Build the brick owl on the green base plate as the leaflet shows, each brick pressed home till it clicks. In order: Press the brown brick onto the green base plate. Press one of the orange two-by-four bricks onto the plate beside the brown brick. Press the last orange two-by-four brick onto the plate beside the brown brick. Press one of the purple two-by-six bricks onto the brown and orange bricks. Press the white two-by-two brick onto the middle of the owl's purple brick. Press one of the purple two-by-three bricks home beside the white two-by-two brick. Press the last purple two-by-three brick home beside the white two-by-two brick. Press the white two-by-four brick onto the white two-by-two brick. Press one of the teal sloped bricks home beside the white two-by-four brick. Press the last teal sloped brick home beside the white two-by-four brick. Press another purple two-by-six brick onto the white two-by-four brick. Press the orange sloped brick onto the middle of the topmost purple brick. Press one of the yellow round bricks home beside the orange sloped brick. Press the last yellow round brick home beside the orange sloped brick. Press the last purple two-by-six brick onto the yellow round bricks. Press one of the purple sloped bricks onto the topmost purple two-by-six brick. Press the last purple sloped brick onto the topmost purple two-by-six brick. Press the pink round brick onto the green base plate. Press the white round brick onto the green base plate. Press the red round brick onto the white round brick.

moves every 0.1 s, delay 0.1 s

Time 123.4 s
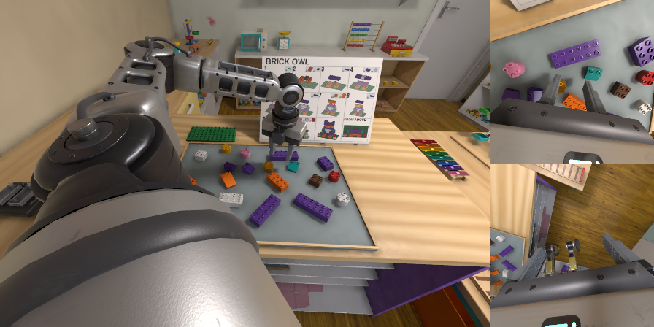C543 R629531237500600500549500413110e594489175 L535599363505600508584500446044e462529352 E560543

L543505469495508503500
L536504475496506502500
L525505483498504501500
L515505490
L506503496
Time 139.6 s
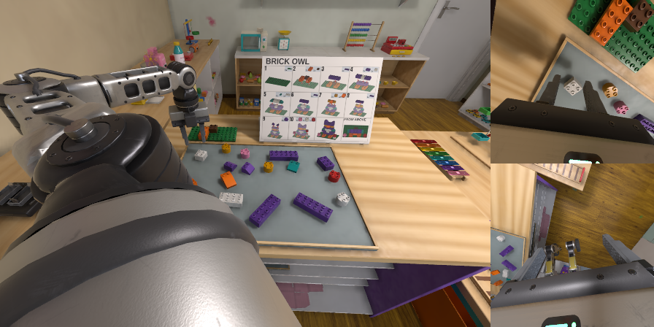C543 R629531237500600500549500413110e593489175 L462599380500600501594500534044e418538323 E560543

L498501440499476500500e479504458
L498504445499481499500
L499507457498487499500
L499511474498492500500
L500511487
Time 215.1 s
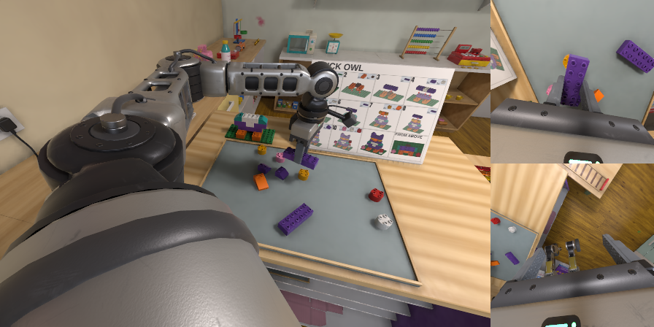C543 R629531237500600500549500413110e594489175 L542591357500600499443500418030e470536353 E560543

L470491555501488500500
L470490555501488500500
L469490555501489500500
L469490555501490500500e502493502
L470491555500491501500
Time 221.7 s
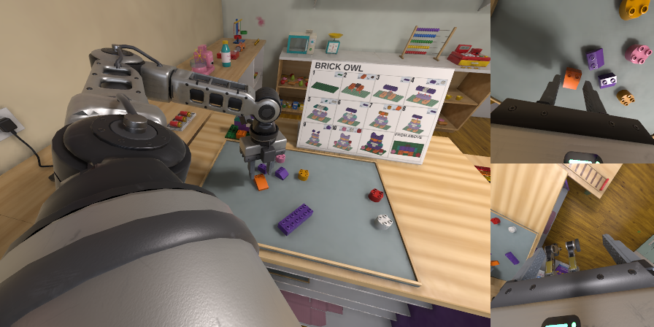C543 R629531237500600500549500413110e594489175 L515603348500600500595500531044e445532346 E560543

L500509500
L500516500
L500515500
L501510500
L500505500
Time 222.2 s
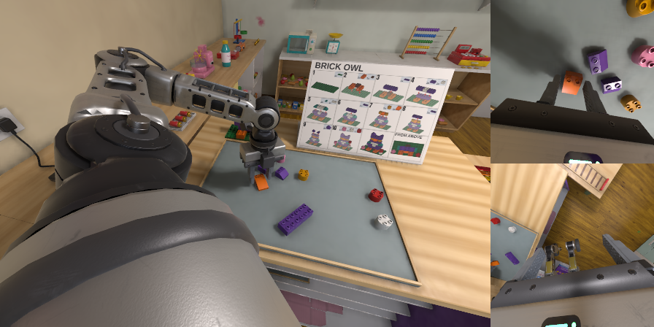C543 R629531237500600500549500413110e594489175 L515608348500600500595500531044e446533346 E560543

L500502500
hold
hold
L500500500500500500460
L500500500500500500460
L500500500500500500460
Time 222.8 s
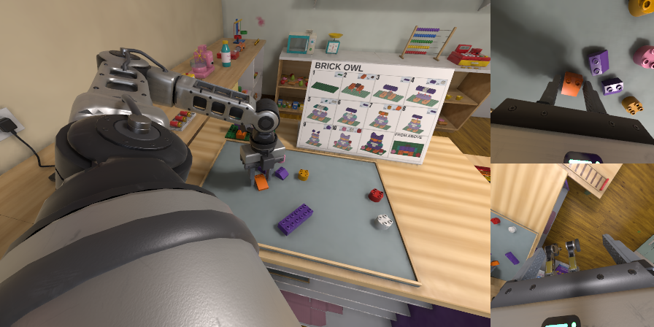C543 R629531237500600500549500413110e594489175 L515609348500600500595500531032e447533346 E560543

L500500500500500500490
L500498500500500500490
L500491500500500500490
L500482501
L500466504
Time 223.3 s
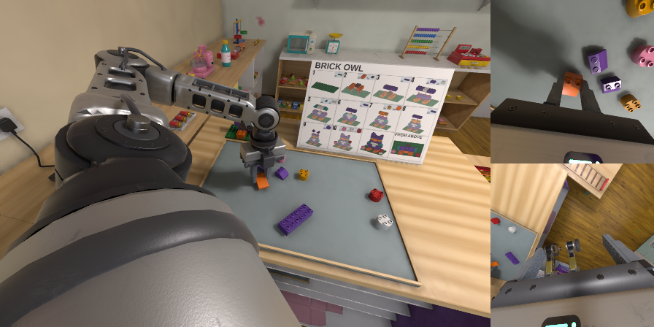C543 R629531237500600500549500413110e594489175 L515607348500600500595500531030e446533346 E560543

L499453510500502500500
L498453526500506500500
L496460541499509500500
L496474553499512500500
L496487560500515501500
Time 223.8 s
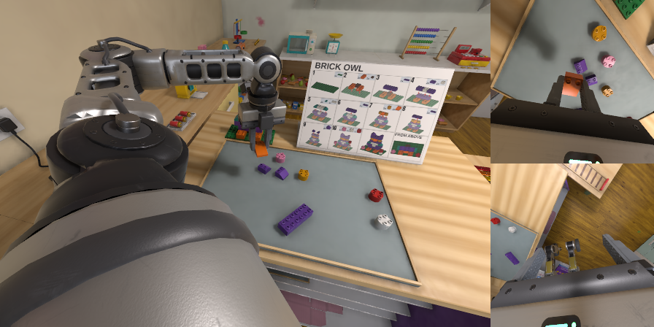C543 R629531237500600500549500413110e594489175 L514584362501600499598500521030e444530345 E560543

L495494563501517501500
L494496563501518500500
L494496563501518500500
L495497563502517500500
L496498557502514500500e539502511
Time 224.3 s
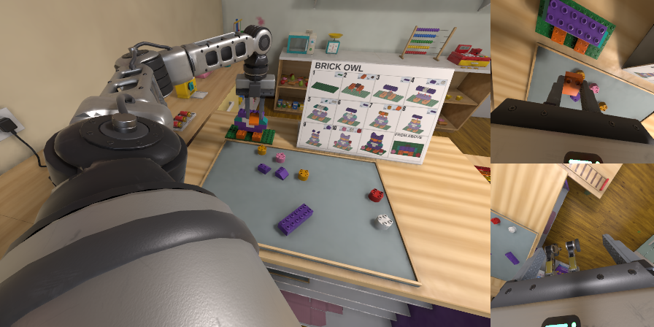C543 R629531237500600500549500413110e594489175 L512581396500600499599499489030e455533350 E560543

L496500548501510501500
L497502534501506501500
L498504520502503501500
L498503510
hold
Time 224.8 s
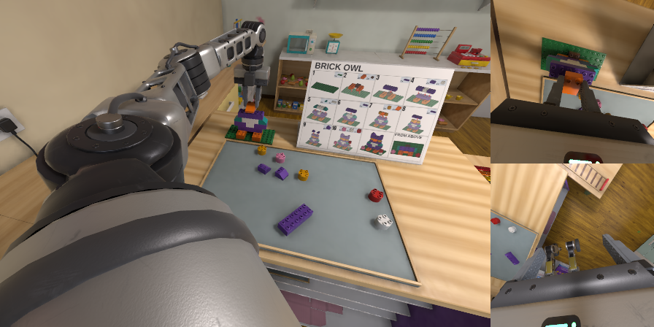C543 R629532237500600500549500413110e594489175 L510581415500600500597500475030e473534353 E560543

hold
hold
L500505499499500500500
L501509499498501500500
L502508501498501500500
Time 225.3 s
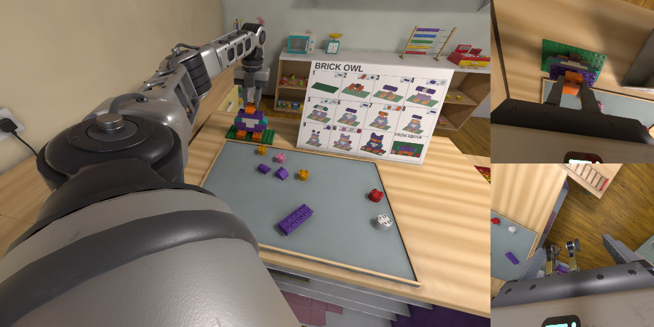C543 R629532237500600500549500413110e594489175 L510583415500600499597500475030e474534353 E560543

L501504503
L499502501
L499502499
L500502499
L502502501
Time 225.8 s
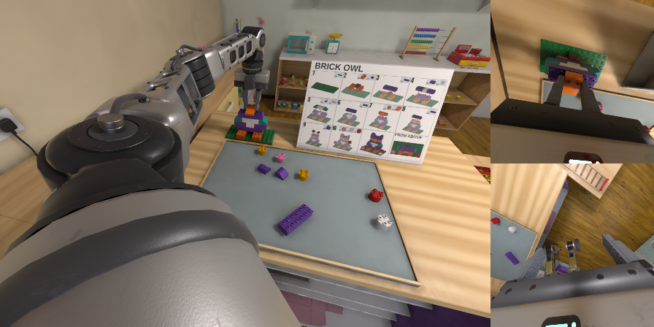C543 R629532237500600500549500413110e594489175 L510584415500600498597500474030e476535353 E560543

L502506501
L501511500
L500511500
L500508500
L500505500
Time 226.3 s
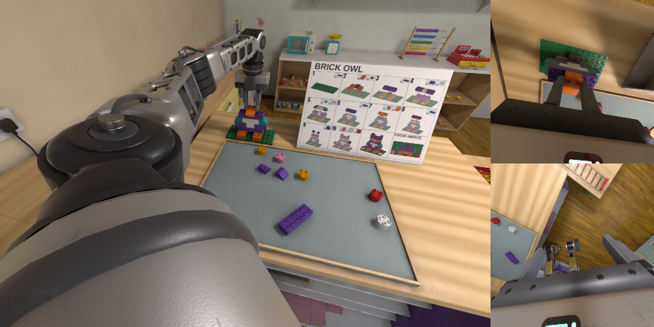C543 R629532237500600500549500413110e594489176 L511585416500600499597500474030e477535354 E560543

L500502500
L500501500
hold
hold
L500501500500500500514
hold
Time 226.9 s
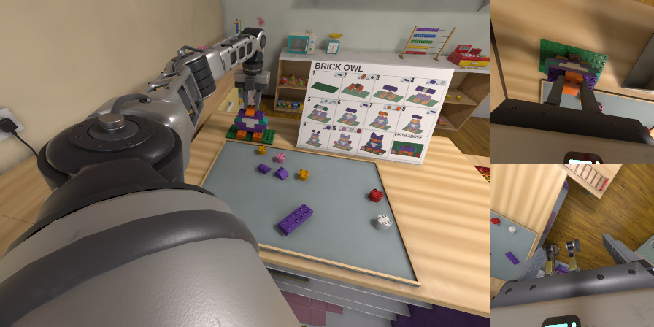C543 R629532237500600500549500413110e594489175 L511585415500600498597500474030e476535353 E560543

hold
hold
L500495500
L501487500
L503483492500504500500
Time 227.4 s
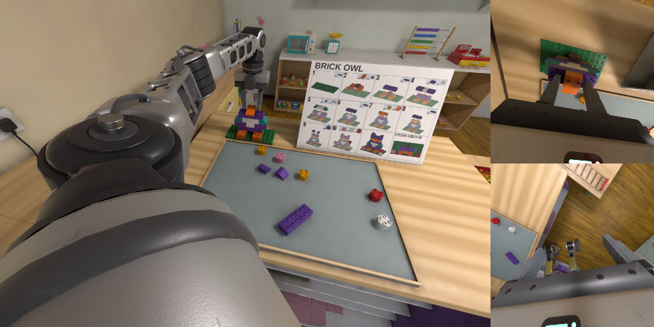C543 R629532237500600500549500413110e594489175 L511584415500600498597500474044e476535353 E560543

L507485478500511500500
L509490466500517500500
L512497458500524500500
L513507454500530500500
L512523455500530500500
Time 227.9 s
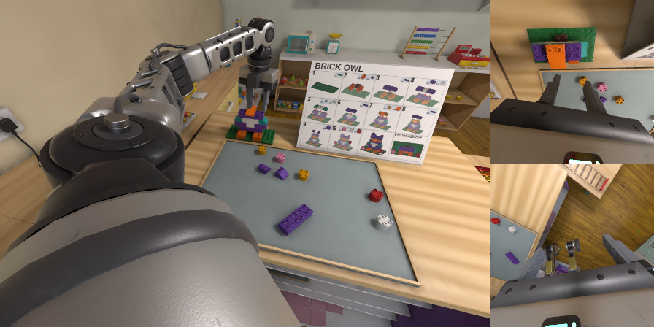C543 R629532237500600500549500413110e594489175 L515579400499600500584501446044e465534352 E560543

L511537461500525499500
L507545473499516499500
L504545485499508499500
L502535494500504500500
L501522498500502500500
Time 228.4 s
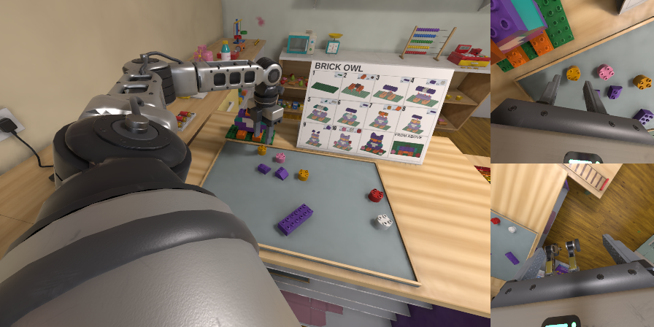C543 R629532237500600500549500413110e594489175 L519599384500600500562500422044e456537350 E560543

L500510500
hold
hold
L500508500e501498501
L501516500
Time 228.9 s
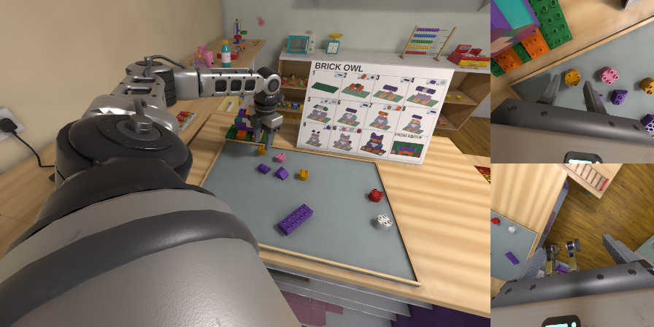C543 R629532237500600500549500413110e594489175 L519604384500600500561500421044e457538350 E560543

L501515500
L500511500
L500505500
L500502500
hold
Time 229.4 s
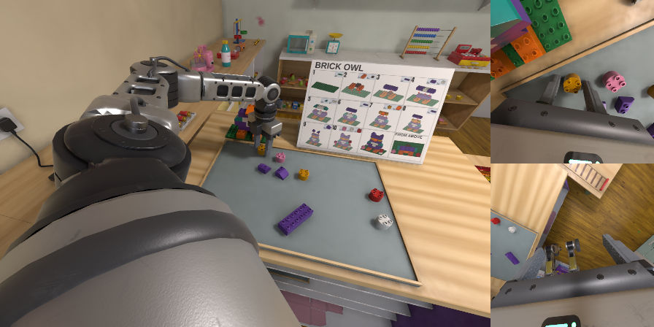C543 R629531237500600500549500413110e594489175 L520609384500600500561500421044e458538350 E560543

hold
L500499500500500500460
L500499500500500500460
L500500500500500500469
hold
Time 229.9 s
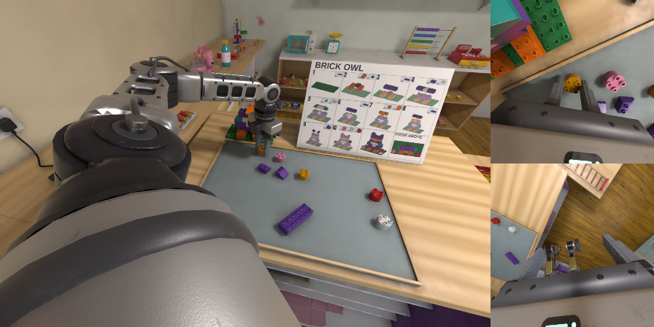C543 R629531237500600500549500413110e594489175 L519609384500600500561500421030e458538350 E560543

L500499500
L500491500
L500480500
L499464502500502500500
L498451505500505500500
L494444513500510500500
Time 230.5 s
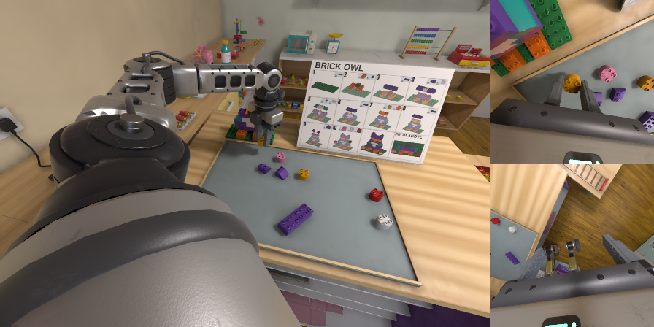C543 R629531237500600500549500413110e594489175 L519597385500600500560500420030e457536350 E560543

L489446521500516500500
L484460530499525500500
L481475536500532501500
L480487540500534501500
L480494540501534501500
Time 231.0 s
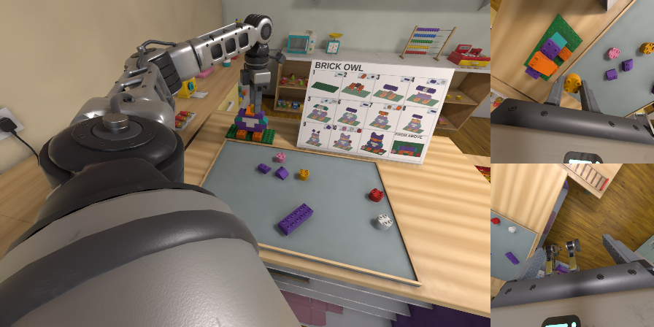C543 R629531237500600500549500413110e594489175 L512575400500600499520499402030e459533351 E560543

L480501539501531500500
L482505535501526500500
L487509525501516501500
L493511514501507501500
L497508507501503501500
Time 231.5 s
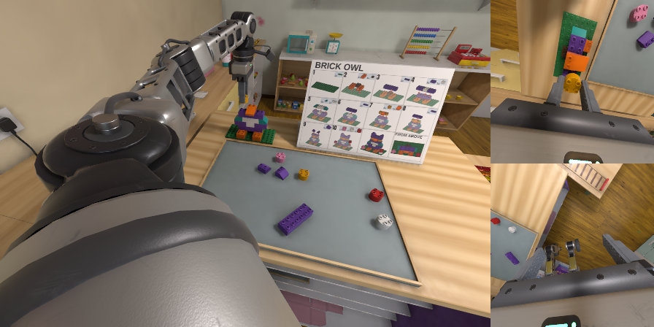C543 R629531237500600500549500413110e594489175 L503577417500600499476499403030e471532353 E560543

hold
L500500500501500500500
hold
hold
L500507501
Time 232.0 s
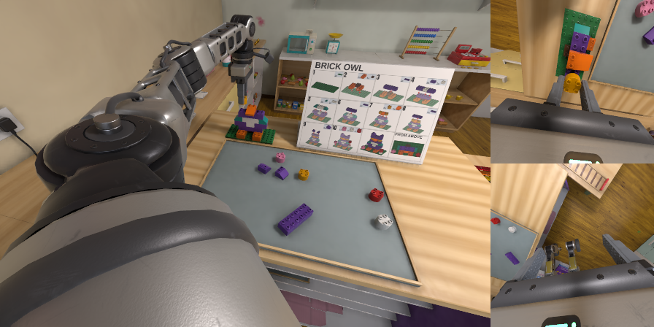C543 R629531237500600500549500413110e594489175 L503578418500600500474500403030e472533353 E560543

L501514501
L501515500500499500500
L502511500
L501508500
L501506500
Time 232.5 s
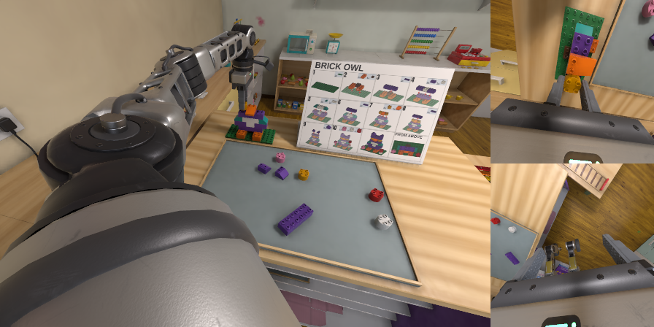C543 R629531237500600500549500413110e594489175 L503584418500600500475500403030e472535353 E560543

L500503498
L499501497
L499501500
L500502503
L500506503
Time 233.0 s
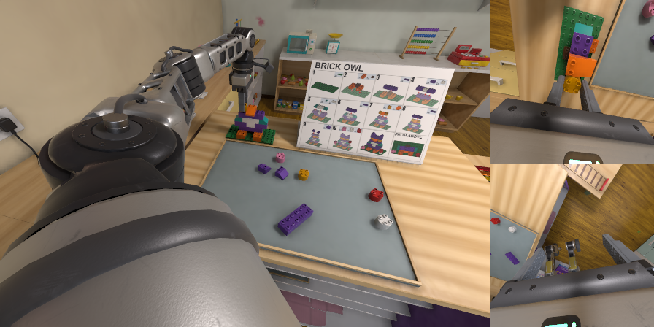C543 R629531237500600500549500413110e594489175 L503585417500600500475500403030e471535353 E560543

L500510501e499499500
L500510501
hold
L500504501
L500501501
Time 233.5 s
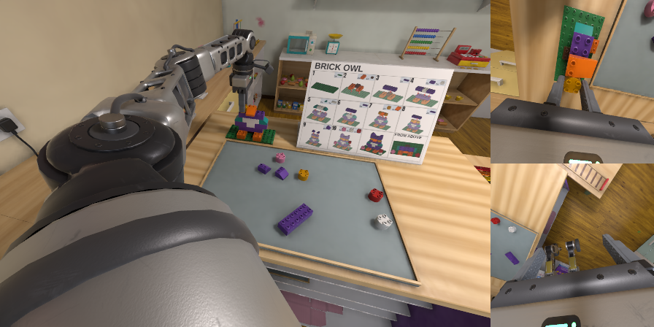C543 R629532237500600500549500413110e594489176 L503586418500600501475501403030e472535353 E560543

hold
hold
hold
L500501500500500500514
hold
hold
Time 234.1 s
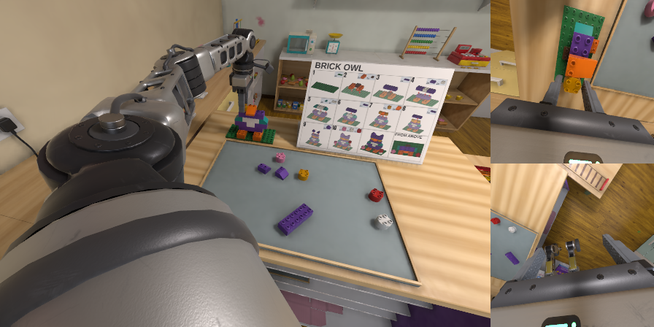C543 R629531237500600500549500413110e594489175 L503586418500600500475500403044e471535353 E560543

hold
L500495500
L500488500
L503478495
L509467487
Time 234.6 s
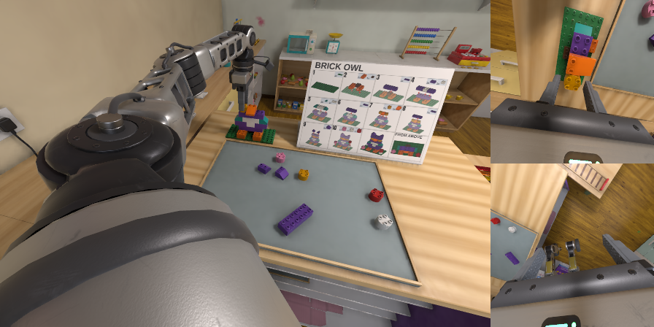C543 R629531237500600500549500413110e594489175 L503582417500600500475500403044e471534353 E560543

L518473476
L528494463
L533512455
L534521453
L534524453
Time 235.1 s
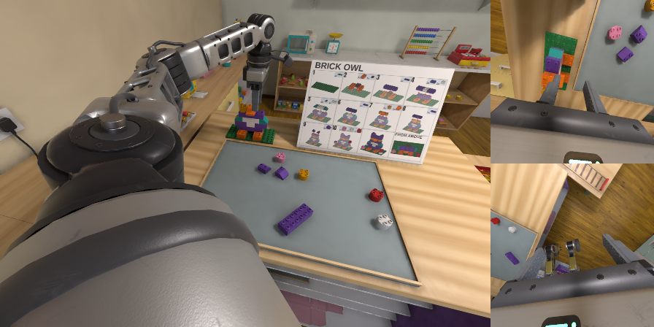C543 R629531237500600500549500413110e594489175 L516577400500600501475501403044e464533352 E560543

L535525453
L535525453e506505501
L534525453e512506502
L534524454e516509502
L534524454499499500500e520510502
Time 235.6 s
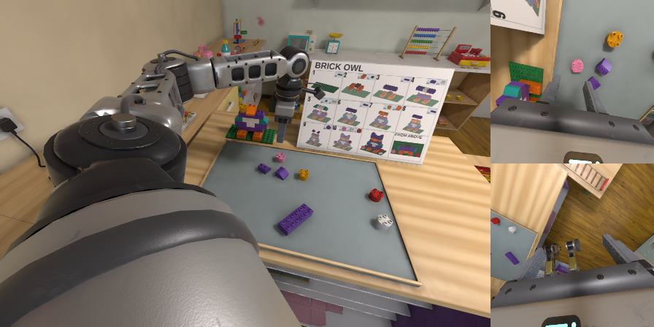C543 R629531237500600500549500413110e594489175 L535590374500600501475501403044e465537352 E560543

L531523458
L526521463
L520517472
L513513483
L506508492
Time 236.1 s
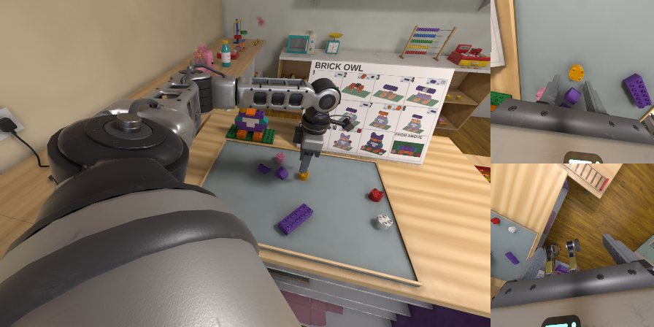C543 R629531237500600500549500413110e594489175 L549601354499600500476500403044e476543352 E560543

L502504497
hold
hold
hold
L500508501
L500515501
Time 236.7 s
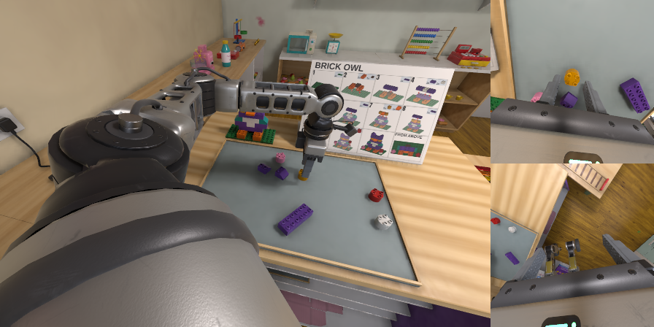C543 R629531237500600500549500413110e594489175 L550603353500600500476500403044e478544352 E560543

L500515500
L500511500
hold
hold
L500500500
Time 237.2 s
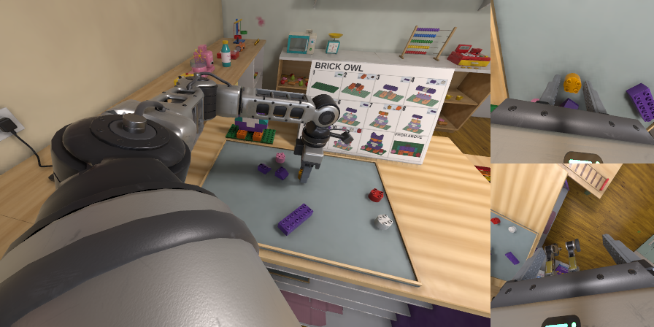C543 R629531237500600500549500413110e594489175 L550609353500600500476500403044e478546352 E560543

hold
L500500500500500500460
L500500500500500500460
L500500500500500500467
hold
L500498500
L500490500
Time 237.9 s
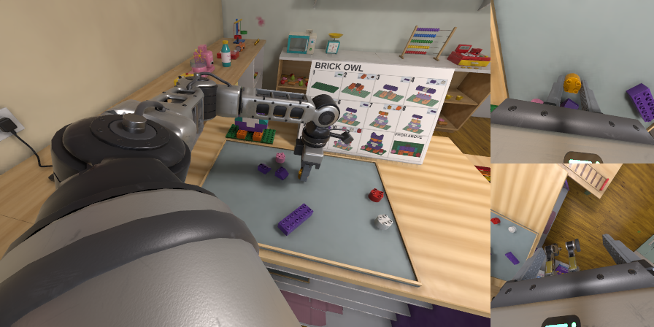C543 R629531237500600500549500413110e594489175 L550609353500600500476500403030e478546352 E560543

L498481503
L491472518
L482467535
L475469547
L472475553
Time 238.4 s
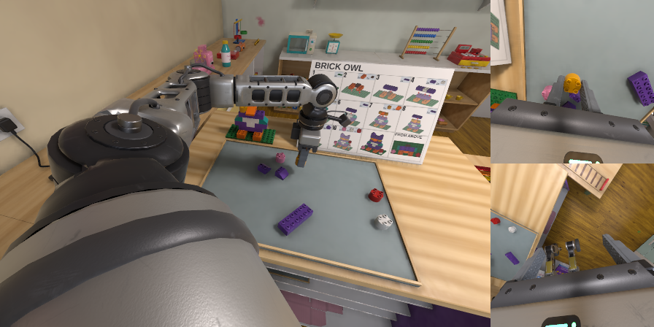C543 R629531237500600500549500413110e594489175 L546598361500600500476500403030e474542352 E560543

L471477557
L471478557
L471478557e502490501
L471478556e510490502
L474481553e519490503
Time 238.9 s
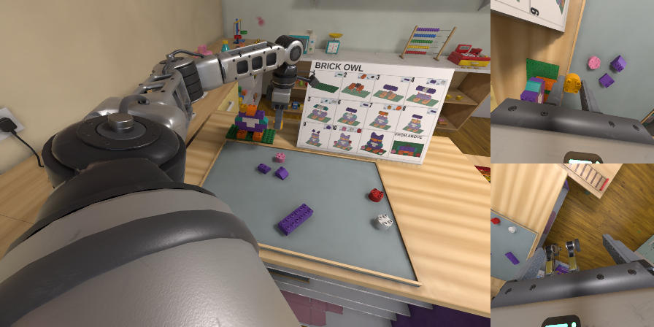C543 R629531237500600500549500413110e594489175 L530585392500600499476499403030e470536353 E560543

L477485546501501501500
L484492532
L490498519
L496500510
hold
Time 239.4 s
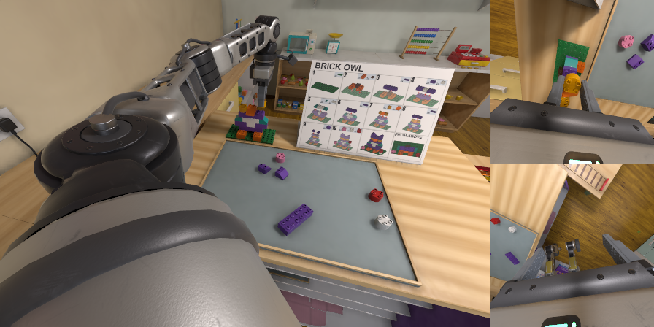C543 R629531237500600500549500413110e594489175 L519578413500600499475499403030e480532353 E560543

hold
L500500500
L499502500
L499507500
L499512500
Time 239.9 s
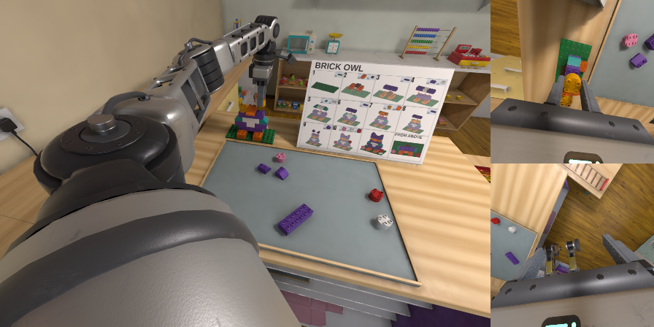C543 R629531237500600500549500413110e594489175 L519578414499600500475500403030e481532353 E560543

L499513500
L498511500
L498509500
L499506501
L501503502
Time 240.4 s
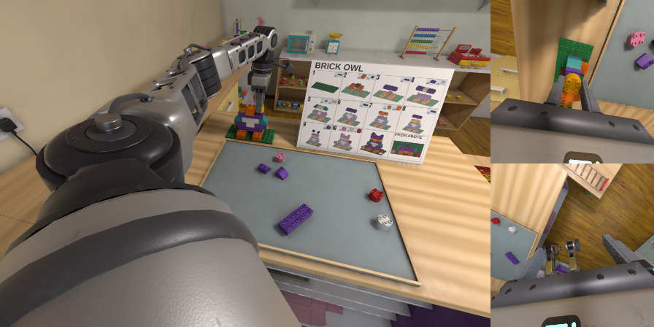C543 R629531237500600500549500413110e594489175 L518584414499600500475500403030e479535353 E560543

L502501502
L501500500
L499501497
L499505498
L499510500
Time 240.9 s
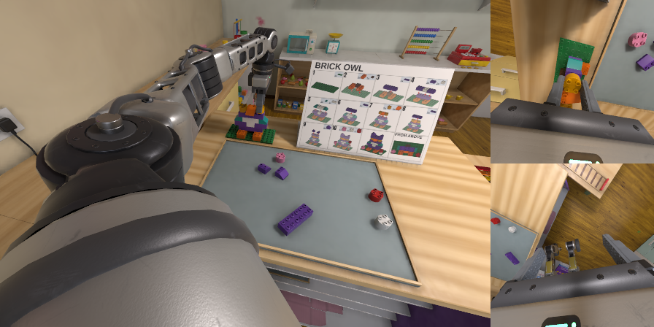C543 R629531237500600500549500413110e594489175 L519585414499600500475500403030e479535353 E560543

L500510500499499500500
hold
L500504500
L500501500
L500500500
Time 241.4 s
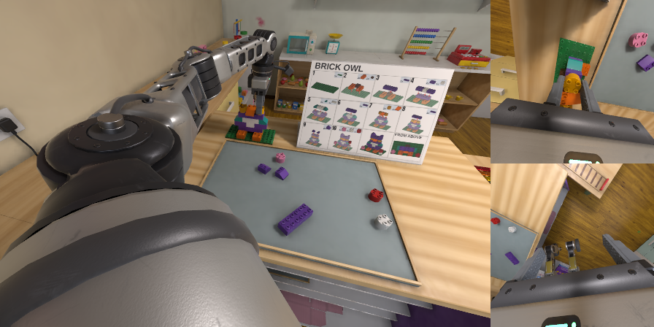C543 R629532237500600500549500413110e594489175 L519586414500600500475500403030e479536353 E560543

hold
hold
L500500500500500500514
hold
hold
hold
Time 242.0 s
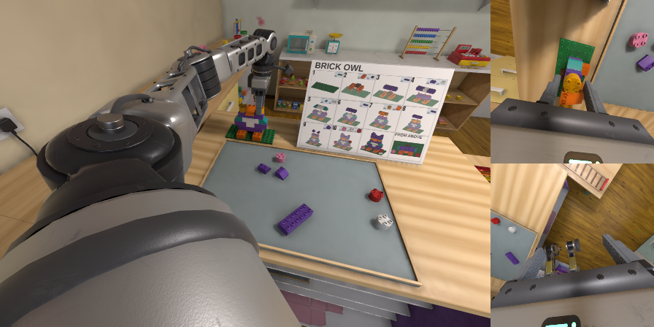C543 R629531237500600500549500413110e594489175 L518586414500600500475500403044e479535353 E560543

L500495500
L500487500
L502476493500499500500
L504466481500497500500
L506472468500494500500
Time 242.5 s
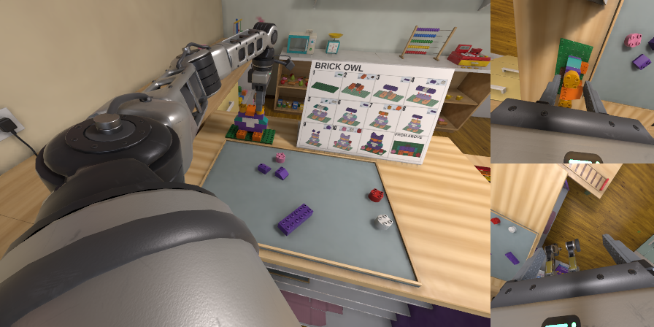C543 R629531237500600500549500413110e594489175 L519580412500600500476500403044e478534353 E560543

L508492455500490500500
L509509447499488500500
L510516442499485500500
L511519440499483500500e476499495
L511521439499482500500
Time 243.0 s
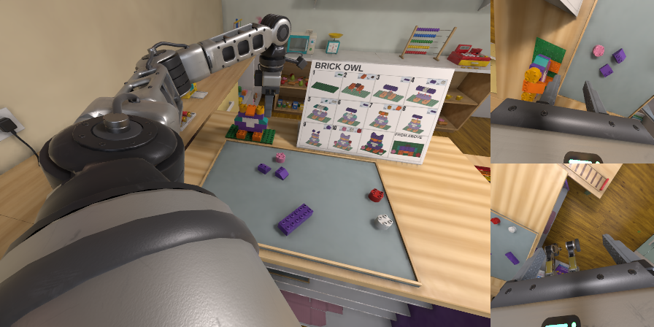C543 R629531237500600500549500413110e594489175 L523576388500600501495501400044e462534352 E560543

L511521439498481499500
L512522439498481499500
L512521439499481500500
L512521439499481500500
L511521439499482500500
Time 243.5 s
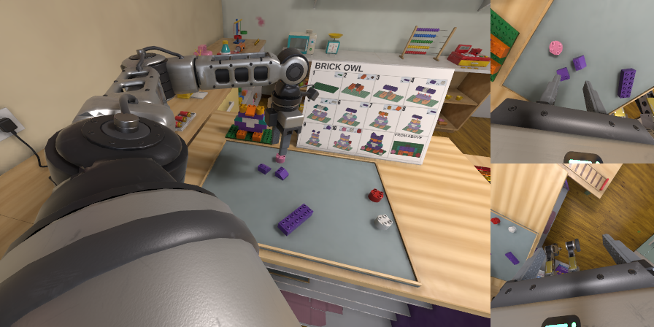C543 R629532237500600500549500413110e594489175 L529588355500600501530501404044e457535350 E560543

L511522439499483500500
L511521441499485500500e526512504
L510519447499489500500e527511504
L508517457499492499500
L505514472499495499500
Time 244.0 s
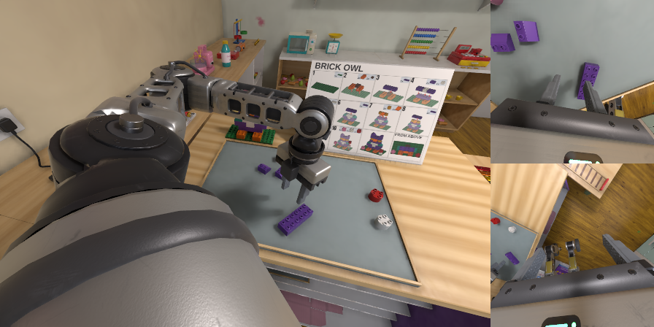C543 R629532237500600500549500413110e594489175 L534599323500600500556501417044e469541352 E560543

L503510485500497500500
L501505494
hold
hold
hold
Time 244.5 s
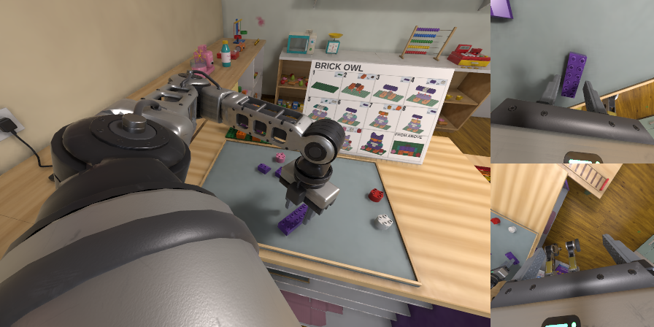C543 R629531237500600500549500413110e594489175 L536603315500600501560501420044e474545352 E560543

L500508500
L500516500
L500516500
L500510500
L500505500
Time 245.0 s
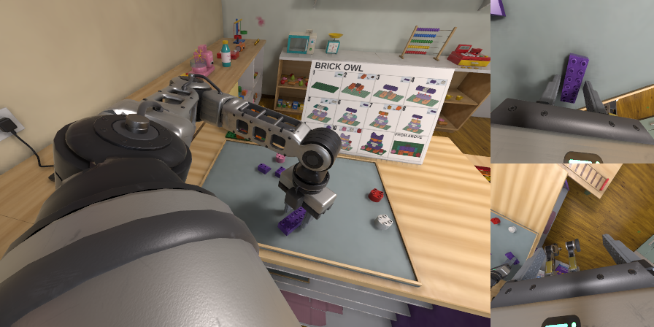C543 R629531237500600500549500413110e594489175 L536608315500600500560500420044e474546352 E560543

hold
hold
hold
L500500500500500500460
L500500500500500500460
L500500500500500500467
